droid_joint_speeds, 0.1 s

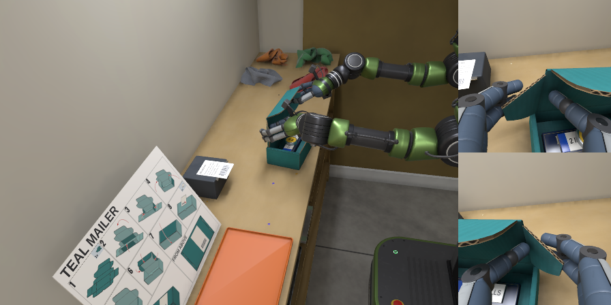R joints -4 -9 107 52 -48 52, 605 -126 1000, 89 0 -46, 0 -100 0, 15, tips 0 -15 144, 12 17 145, -12 17 146. L joints 2 2 96 65 -69 36, 642 101 1001, 84 -29 -46, -33 -94 0, 35, tips 0 28 145, 12 -24 146, -12 -26 147. Torso joints 725. Base. Camera 388 1133 1674, 30 -76 -58, -95 -30 -10

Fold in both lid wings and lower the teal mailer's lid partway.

[-0.46, -0.04, 0.02, -1.22, 0.72, 1.31, 0.86, 0.000, -0.011, 0.013, 0.000, 0.000, 0.000, 0.000, 0.000, 0.000, -0.29, -0.22, 0.21, -0.34, 0.78, 0.47, 0.83, 0.000, -0.064, -0.020, 0.000, 0.047, -0.010, 0.000, 0.041, -0.010, 0.000, 0.000, 0.000, 0.00]
